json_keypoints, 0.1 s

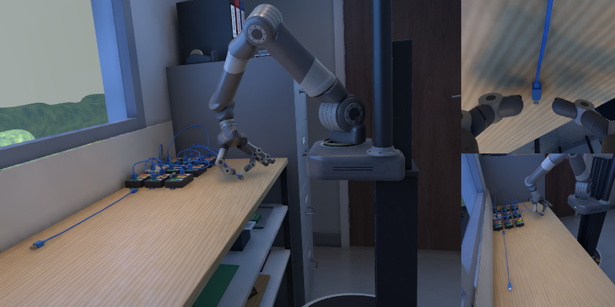R 435 -10 27, -26 23 -94, -77 -64 6, 35, tips 0 -30 158, 30 125 157, 0 28 160, -30 125 157. Base. Camera -11 1330 378, 33 -92 -19, -94 -32 -9
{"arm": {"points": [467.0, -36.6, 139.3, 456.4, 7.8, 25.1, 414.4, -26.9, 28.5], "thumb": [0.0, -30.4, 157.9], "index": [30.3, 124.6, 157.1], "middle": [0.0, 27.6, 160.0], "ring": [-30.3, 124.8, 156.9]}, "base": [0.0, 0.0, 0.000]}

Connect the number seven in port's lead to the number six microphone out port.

{"arm": {"points": [469.8, -40.3, 125.2, 456.4, 1.7, 11.2, 420.2, -27.9, 14.1], "thumb": [0.0, -26.4, 157.9], "index": [30.3, 124.6, 157.0], "middle": [0.0, 22.6, 160.0], "ring": [-30.3, 125.2, 156.6]}}
